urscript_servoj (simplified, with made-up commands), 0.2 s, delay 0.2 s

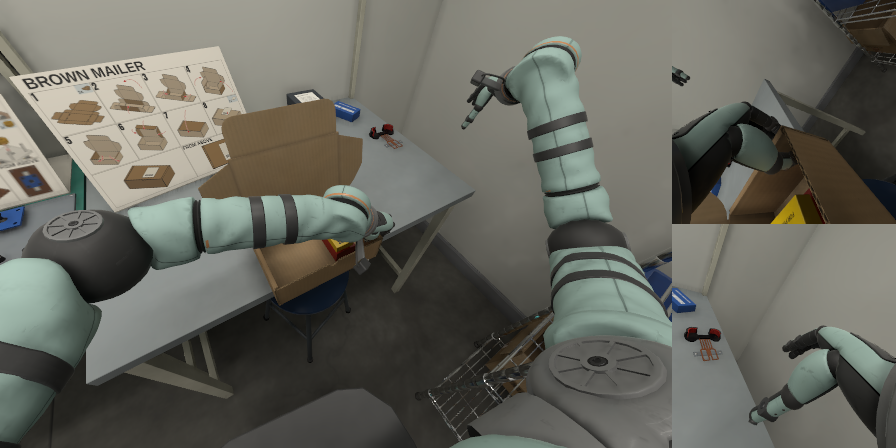R joints 40 65 14 88 65 -97 73, 590 -567 1037, 36 1 -93, 69 -68 26, 79, tips 13 -6 104, 18 85 105, 3 85 105. L joints 99 4 -83 77 71 -49 34, 438 -264 853, 25 -6 -97, -13 99 -9, 8, tips 13 -30 105, 18 -51 106, 3 -50 106. Torso joints 184. Base. Head -22 40. Camera 176 -35 1296, 57 -29 -77, -37 -93 7
right: servoj([0.7039, 1.1395, 0.2456, 1.5412, 1.1280, -1.6999, 1.2768])
right: rq_move(5)
right: set_thumb([0.013, -0.006, 0.104])
right: set_index([0.018, 0.085, 0.105])
right: set_middle([0.003, 0.085, 0.105])
left: servoj([1.7319, 0.0768, -1.4525, 1.3409, 1.2332, -0.8508, 0.5900])
left: rq_move(228)
left: set_thumb([0.013, -0.030, 0.105])
left: set_index([0.018, -0.051, 0.106])
left: set_middle([0.003, -0.050, 0.106])
set_torso([0.184])
set_base([0.000, 0.000, 0.0000])
set_head([-0.3843, 0.6971])

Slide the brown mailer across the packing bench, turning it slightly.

right: rq_move(6)
right: set_index([0.018, 0.085, 0.106])
left: rq_move(255)
left: set_thumb([0.015, -0.052, 0.095])
left: set_index([0.017, -0.034, 0.099])
left: set_middle([0.004, -0.041, 0.101])
set_base([0.000, 0.000, -0.0002])
